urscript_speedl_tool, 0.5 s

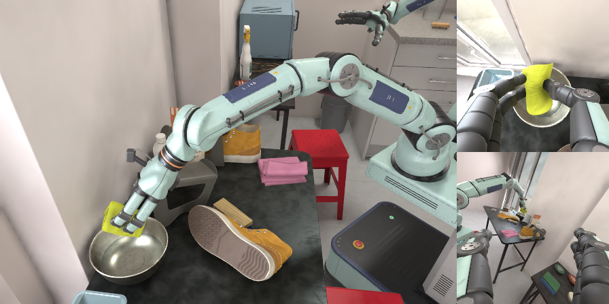R 527 418 1410, -75 7 -66, -64 -33 69, 152, tips 0 -92 177, 15 90 178, -15 90 178. L -240 582 545, -63 76 -16, -8 14 99, 29, tips 0 30 177, 15 -21 178, -15 -22 178. Camera 771, 0 59 81, 100 0 0

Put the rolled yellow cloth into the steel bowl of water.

speedl(in_tool([0.000, 0.000, 0.000, 0.00, 0.00, 0.00]), a=5) # right
rq_move(0) # right
set_thumb([0.000, 0.000, 0.000]) # right
set_index([0.000, 0.000, 0.000]) # right
set_middle([0.000, 0.000, 0.000]) # right
speedl(in_tool([-0.067, 0.014, 0.089, 0.01, 0.00, -0.01]), a=5) # left
rq_move(213) # left
set_thumb([0.000, 0.000, 0.000]) # left
set_index([0.000, 0.000, 0.000]) # left
set_middle([0.000, 0.000, 0.000]) # left
